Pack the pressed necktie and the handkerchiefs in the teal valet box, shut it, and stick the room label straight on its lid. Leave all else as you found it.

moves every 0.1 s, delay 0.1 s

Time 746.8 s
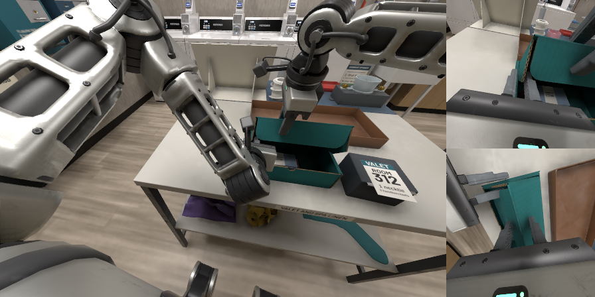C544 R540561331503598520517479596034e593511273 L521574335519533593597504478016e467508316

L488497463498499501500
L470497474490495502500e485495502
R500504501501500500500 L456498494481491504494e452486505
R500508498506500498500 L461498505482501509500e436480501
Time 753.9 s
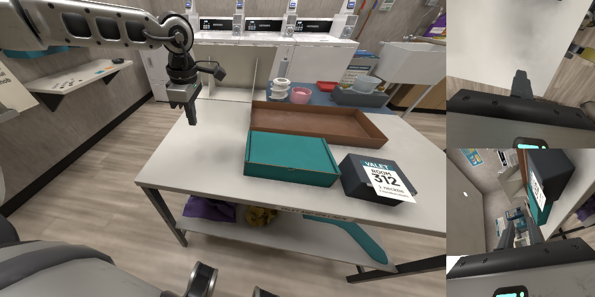C544 R609566279452509587497599488026e614528168 L477565343501600507483507402000e413503306

R492537516
R487529523500499500500
R484519529
R487509523
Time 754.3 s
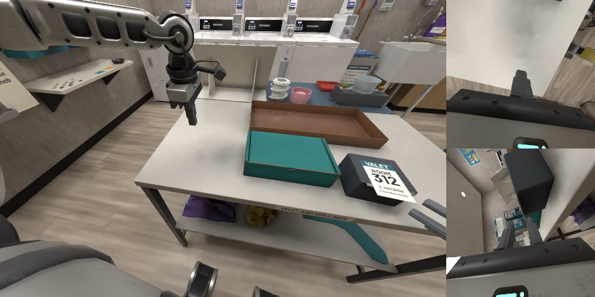C544 R604580287451508587496599489026e621533180 L477565342501600507483507402000e413503306

R493503513499501500474 L503500500
R497500506 L520500499
R499498502500500500500 L540501499e535491512
R500497501 L550502500e544491514
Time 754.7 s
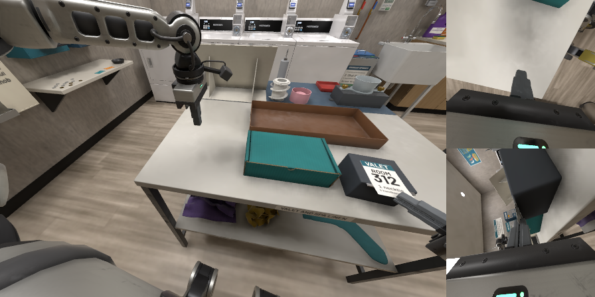C544 R602581293452508587497599489000e624534187 L483565342501600507483507402000e416502308

R499487500 L550502500e545495513
R494469497498499500500 L549501500e545498511
R485460496497498500500 L549501500e546500508
R473471507497497501500 L550501499e546501505
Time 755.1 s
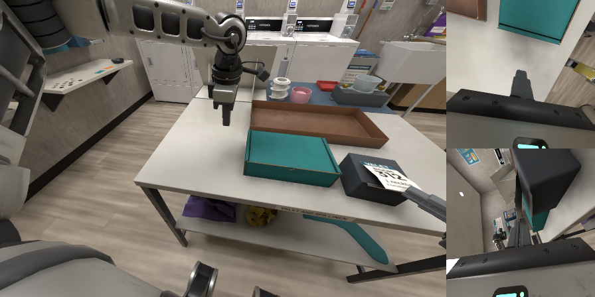C544 R600572292451510587497599487000e622533182 L505566343501600507483507402000e436499313

R462487521497497501500 L549502500
R456496529497497501500 L549502501
R456499530497498501500 L549501500
R456501530497498501500 L549501499
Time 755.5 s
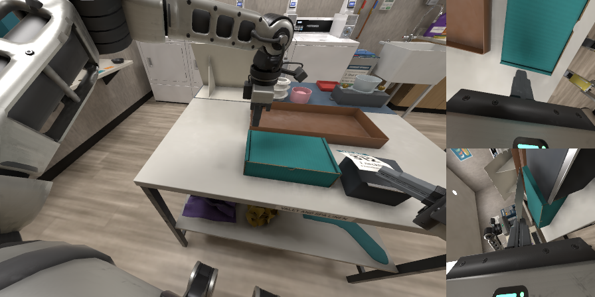C544 R583566301447513584496598482000e624533186 L527566343501600506483506402000e457501315

R458502529497498501500 L547502499
R466502524497498500500 L539502500
R474501517498498500500 L529500500
R478500515 L524500501
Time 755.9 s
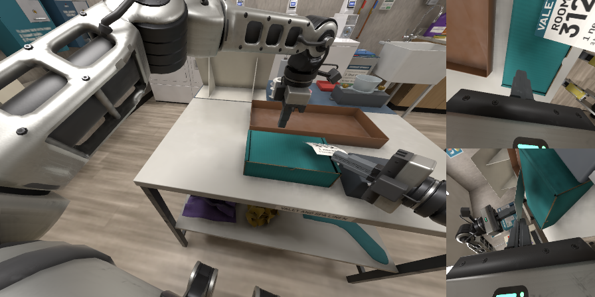C544 R566566312444517581496597477000e628536204 L545567342501600506483506402000e477507311

R478501515499499500500 L522501501
R478501515 L515501500
R477499517e491541519
R477500518
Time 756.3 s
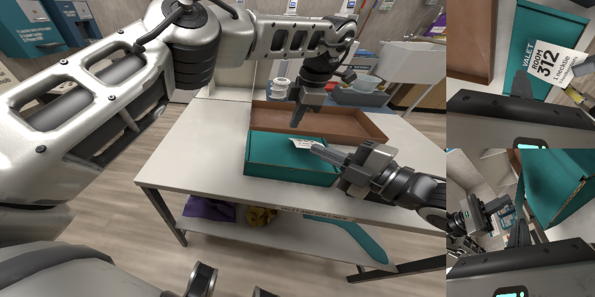C544 R556567319443518580496597476000e627547214 L553567342501600507483507402000e487511307

R482499515
R491499507
R498500501
hold
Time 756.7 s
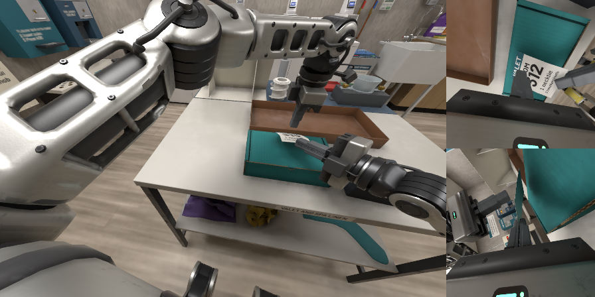C544 R550567324443518580496597476000e623559221 L553567342501600507483507402000e488511307

hold
R501508500
R502517500 L500502500
R501521499 L500514502
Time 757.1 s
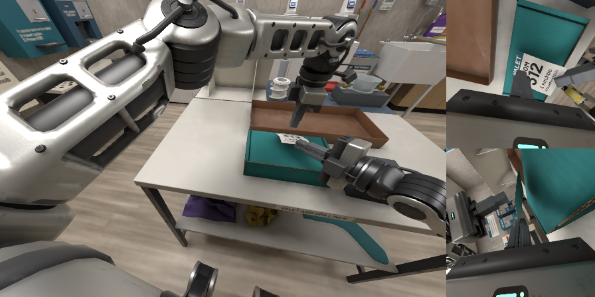C544 R550569324443518581496597476000e623559221 L553567342501600507483507402000e487511307

R500519498 L499526503
R500514498 L499531502
R500508499 L500528501
R500506499 L501523501
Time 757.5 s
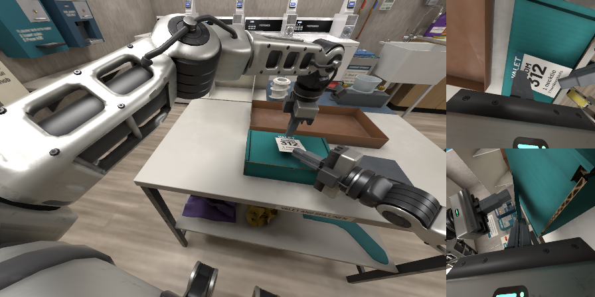C544 R550575323443518580498597477000e622562219 L553578343501600507483507402000e487515309

L500517500
L500509500
R500502500500500504513 L500506500
hold
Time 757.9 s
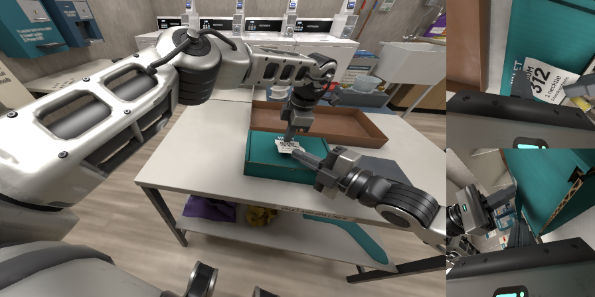C544 R550576323443519580499597476000e622562220 L553582344502600507483507402000e487518310

hold
hold
hold
hold
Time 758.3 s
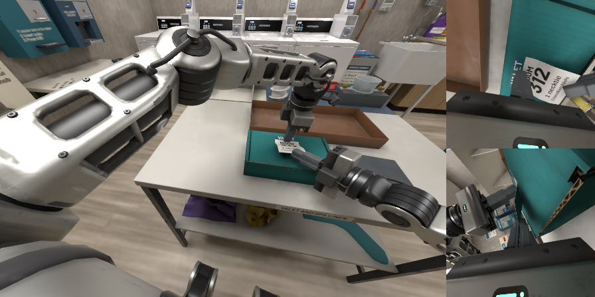C544 R550576323443519580499597476011e622562220 L553582344502600507483507402000e487518310

R501502499
R502501493500497503500
R504500488500495503500
R509498489500495503500
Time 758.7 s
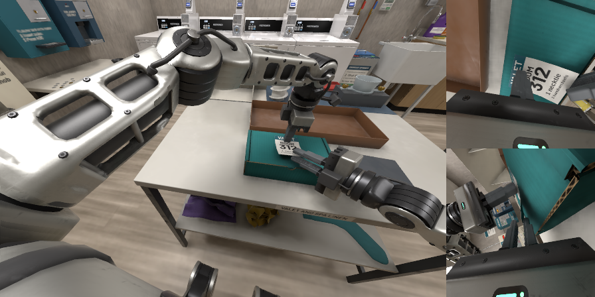C544 R550576321441519578500597476013e624559220 L553582343501600507483507402000e488518310

R513498494500496503500
R516498497501497502500
R515498497500497501500
R513498497500496501500
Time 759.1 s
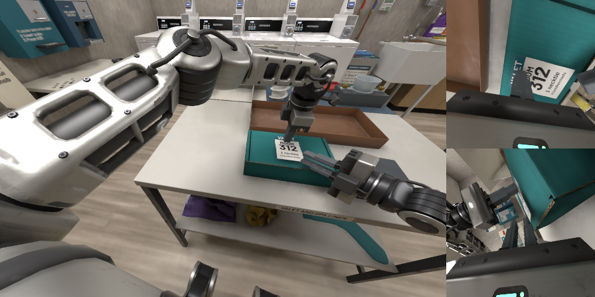C544 R556575318436518575499597476013e628543220 L553582344501600507483507402000e488518310

R513498497500496501500
R513498497500496500500
R516496496500495500500 L500504500
R529492493500492500500e501488489 L500496500
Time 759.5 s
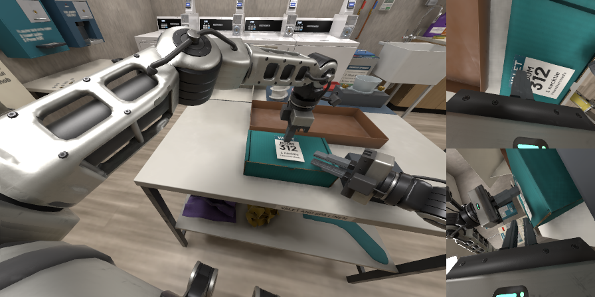C544 R561574316431517571500597476013e628534220 L553582344501600507483507402000e487518310

R542488489500488500540e501492485 L500490496
R547485486500486500540e501497488 L497491480
R554484489500486498540 L494500469e484480504
R560486492501485497500 L497511479e491490502
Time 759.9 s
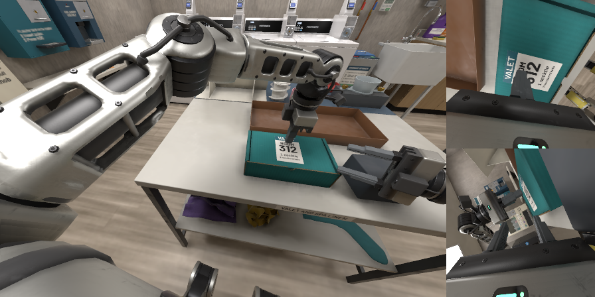C544 R577568310420516558501597475067e629531214 L552580338502600507483507402000e486515311

R557488495503485497500 L501516495
R536493500505488498500 L502512502
L501503502
R501499505 L500496501
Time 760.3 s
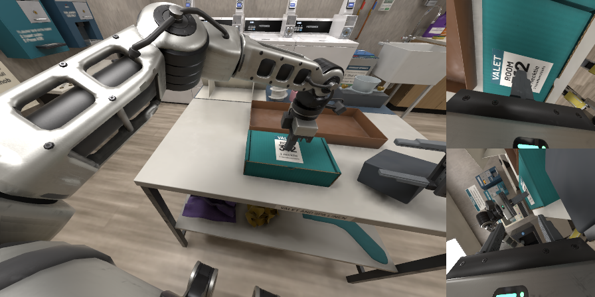C544 R594563307414519548506596474070e629529213 L551583334501600507483507402000e483513311

R498500501 L499490497
L497491480
L495500469
L496510478
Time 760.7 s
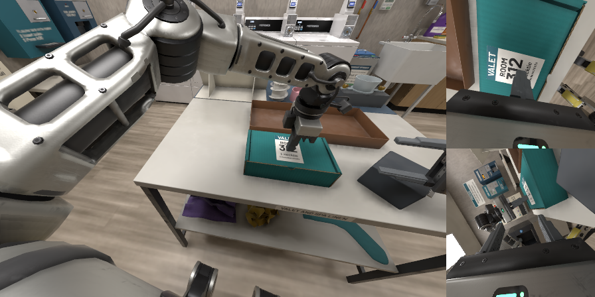C544 R594563307412517545508597477070e629529216 L550580328501600507483507402000e481510311

L498514493
L500510500
L500503500
L500493500
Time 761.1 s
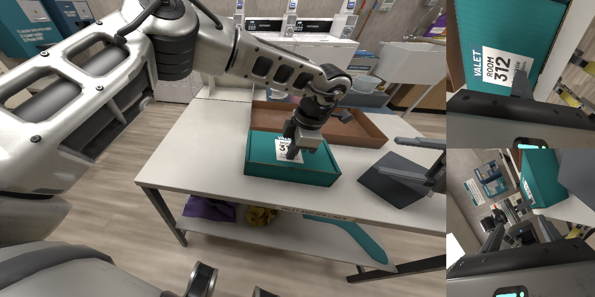C544 R594563307412517545508597478070e629529216 L550583325501600507483507402000e480509311

L497480500500501500540
L483468498500500500540
L470463495500500500540
L464462495500500500530
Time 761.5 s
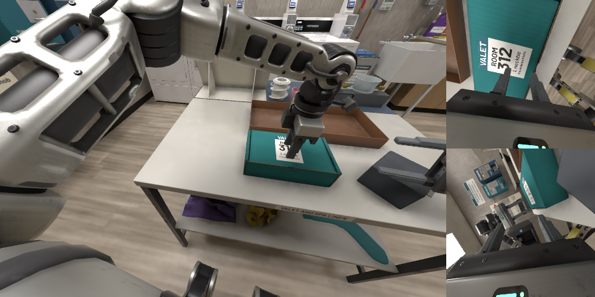C544 R594563307412517545507597478070e628529216 L545573324501600507483507402053e476504311

L464463494e463473497
L464463494
L468466494
L481480497
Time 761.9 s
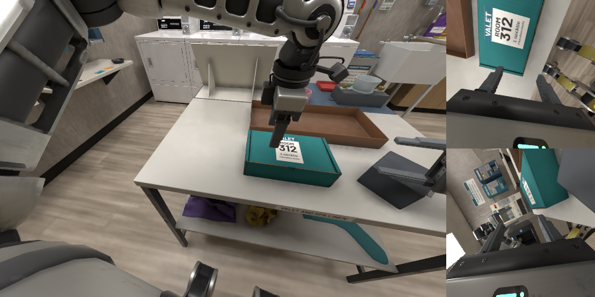C544 R594563307412517545507597478070e628529216 L529557321502600507483508402070e459493310

hold
L500501500
hold
R503500501498500498464
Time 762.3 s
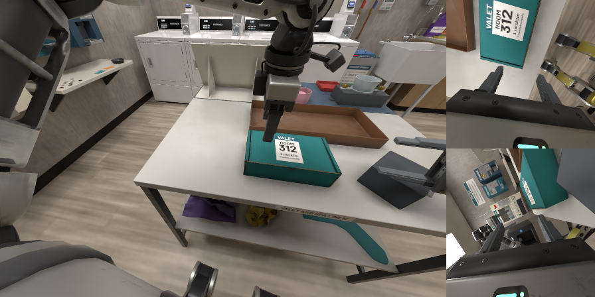C544 R594563307412517545508597477070e628529216 L526554321501600507483507402070e454491309

R515502506491503489500 L500500500
R526504510485506481500
R532504510482507477500
R534504510481507476500e497485512
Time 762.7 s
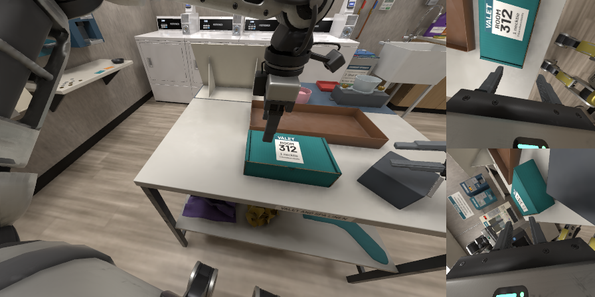C544 R601564310420541545524589462034e628526217 L526554321501600507483507402070e454491309

R534503510481507476500e496485518
R534503509482507477500e495484523
R535502508482506477500e493484528
R535503508481506476500
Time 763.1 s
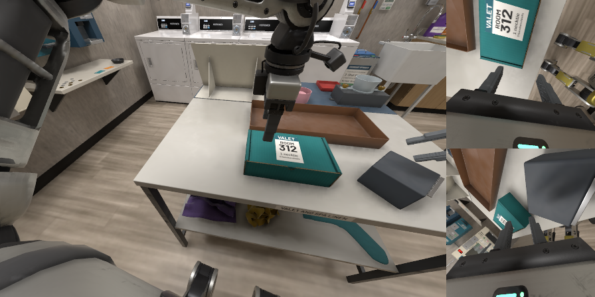C544 R617565314446576535546562437034e626519224 L526554321501600507483507402070e454491309

R535503508481507476500
R535502507482507476500e485488536
R535506506482507476500e484497539
R533513506483506478500e482503539
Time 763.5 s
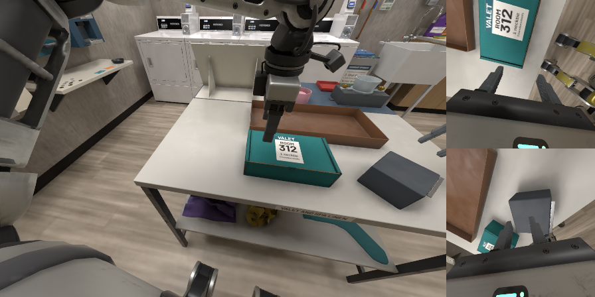C544 R632566318480597515555523420034e621512239 L526554321501600507483507402070e454491309

R527526505488504485500
R519539504493502492500
R510548502
R503549501
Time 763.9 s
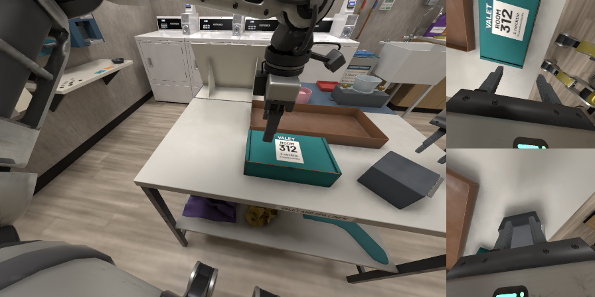C544 R642579320500600500552500415034e615517253 L526554321501600507483507402070e454491309

R499539499
R498526499
R499513500
hold
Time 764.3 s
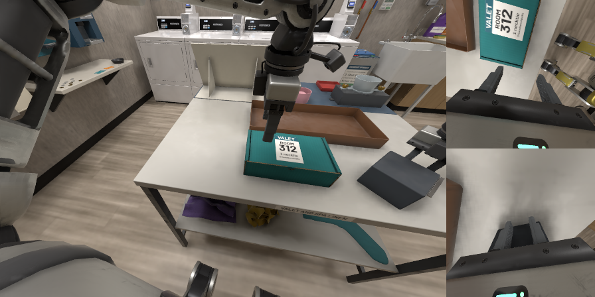C544 R642594319500600500552500415034e615524254 L526554321501600507483507402070e454491309

hold
R498499499
R494500496
R491501493500501499500
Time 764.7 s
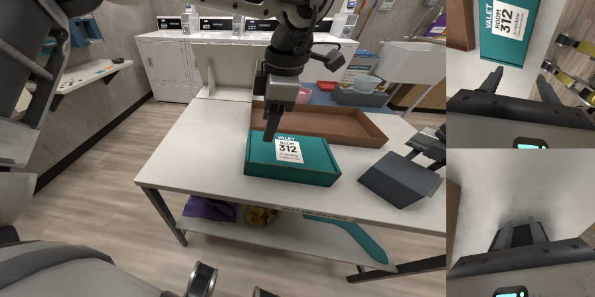C544 R642594319500600500552500415034e616524254 L526554321501600507483507402070e454491309

R491501492500505499500e508498485
R491501489500510501500
R487501487500514501500
R485501486500516500500
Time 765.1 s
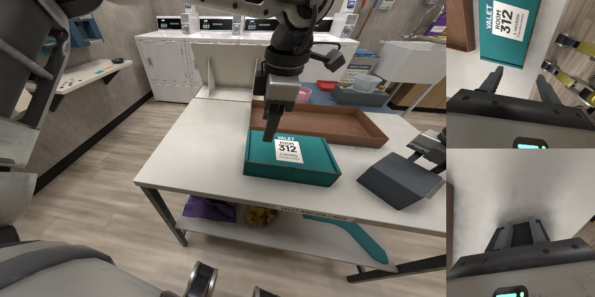C544 R640594316500600500544500410035e618523248 L526554321501600507483507402070e454491309

R482501487500518501500
R480501488499519501500
R478501490500519500500e506500486
R477501491500519500500e506502486
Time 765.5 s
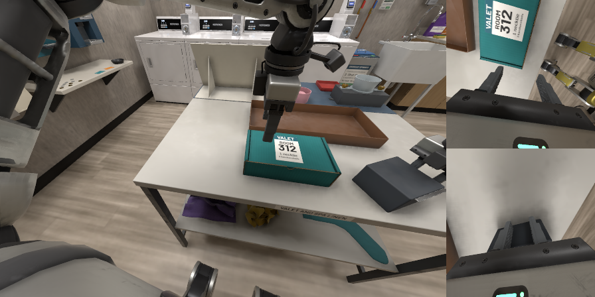C544 R636594309500600500521500402035e621521242 L526554321501600507483507402070e454491309

R476501492500520500500e504499489
R476501494500520500500
R475501496500519500500
R474501498500519500500
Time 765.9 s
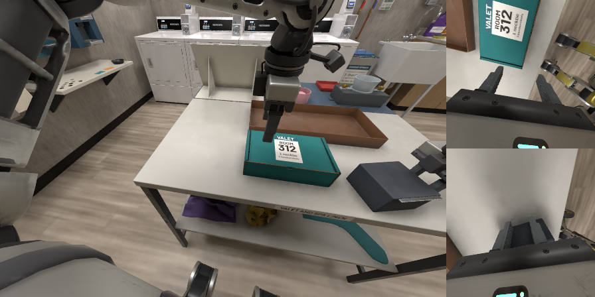C544 R630594305500600500495500400035e624521236 L526554321501600507483507402070e454491309

R475501498500518500500
R477501500500515500500
R479501501500512500500
R482501503501510500500
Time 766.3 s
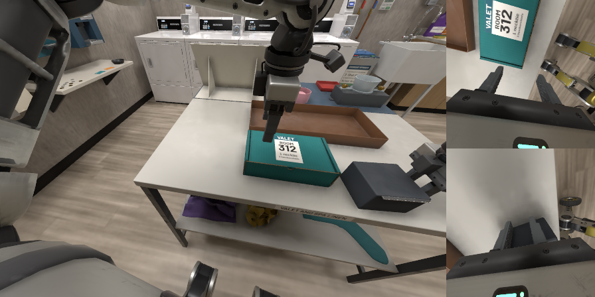C544 R625594302500600500474500403035e624521233 L526554321501600507483507402070e454491309

R485501504500507500500
R488501505500504500500
R491500505
hold
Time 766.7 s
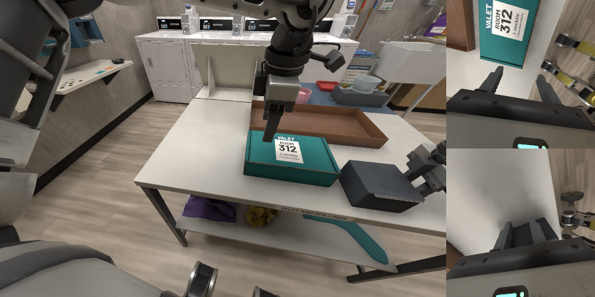C544 R623594302500600500469500405035e625521233 L526554321501600507483507402070e454491309

hold
hold
R502499501
R510494500500501500535
R517479497
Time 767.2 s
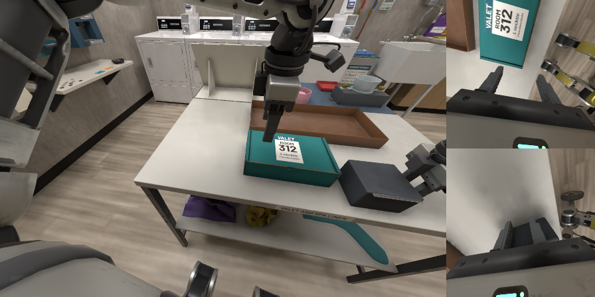C544 R622594302499600500468500405034e625521233 L526554321501600507483507402070e454491309

R517463494
R512455492e500486487 L501500499
R506453492500501500500e499484488
R503453492 L500500500
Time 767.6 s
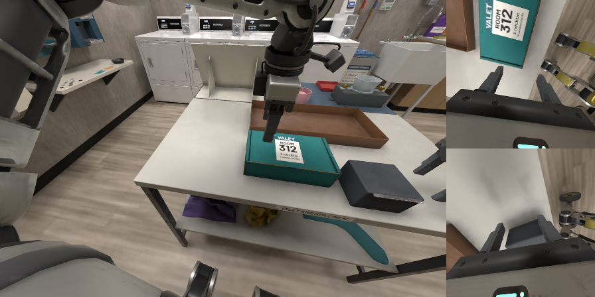C544 R629580300500600500467500405070e625517229 L526554320501600507483507402070e454491309

R502457492
R502474495
R501492499
hold
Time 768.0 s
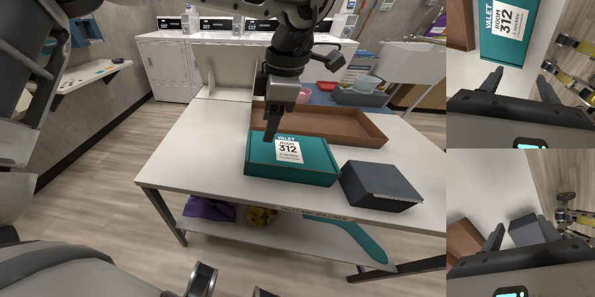C544 R630563297500600500467500406070e625512225 L526554320501600507483507402070e454491309

hold
R500500500
hold
hold
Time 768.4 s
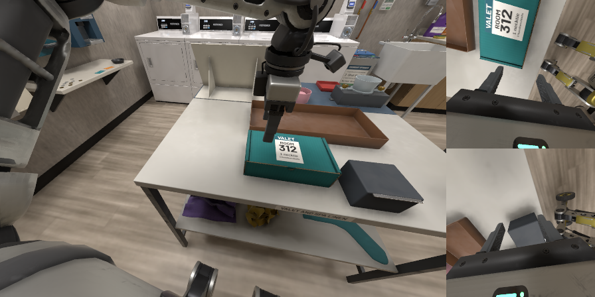C544 R630563297500600500467500406070e625512225 L526554320501600507483507402070e454491309

hold
hold
hold
hold
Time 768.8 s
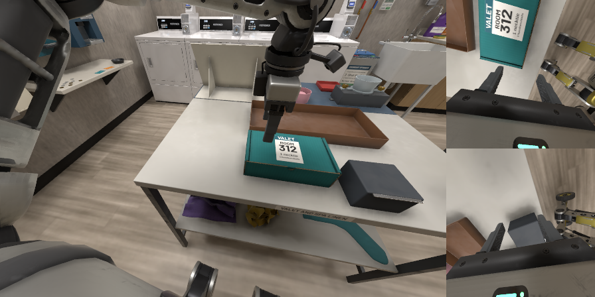C544 R630563297500600500467500406070e625512225 L526554320501600507483507402070e454491309

hold
hold
hold
hold
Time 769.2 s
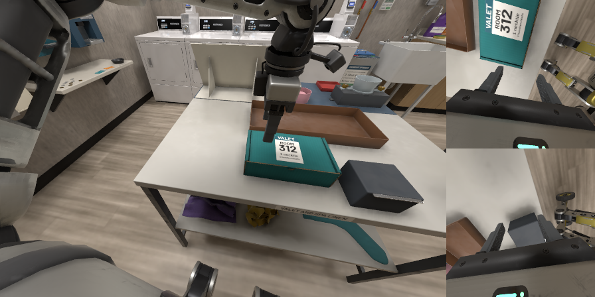C544 R630563297500600500467500406070e625512225 L526554320501600507483507402070e454491309

done
